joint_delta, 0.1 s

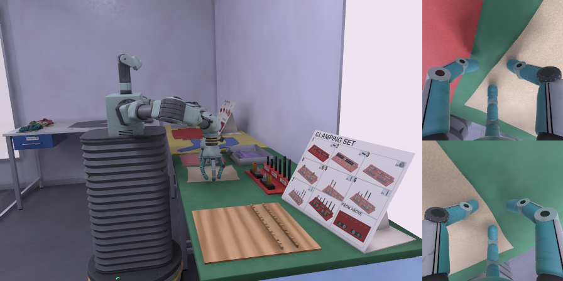R joints 105 61 -123 116 -122 89 3, 417 -368 24, -1 -12 -99, -91 -42 6, 48, tips 0 -32 147, 28 16 147, -28 16 147. L joints 83 -10 -94 77 120 -113 -91, 442 -123 24, 1 12 -99, 82 -57 -6, 49, tips 0 33 147, 28 -16 147, -28 -16 147. Torso joints 301. Base. Camera 175 -1733 486, 17 96 -20, 98 -18 -3

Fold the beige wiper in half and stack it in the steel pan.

R492497501495498494503501t500500500i500500500m500500500 L494499500492492502493499t500500500i500500500m500500499 B500500500
